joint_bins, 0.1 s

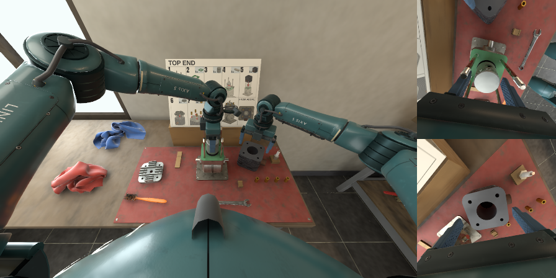R joints 70 37 -79 82 -106 86 -109, 525 -206 122, 1 0 -100, -45 -89 0, 110. L joints 104 2 -121 76 -66 66 -27, 488 -16 182, -1 0 -100, -100 1 1, 66. Torso joints 449. Base. Head 0 46. Camera 110 0 592, 70 0 -72, 0 -100 0

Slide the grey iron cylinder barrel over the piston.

128 128 128 128 128 128 128 254 128 128 128 128 128 128 128 153 128 128 128 128 128 128
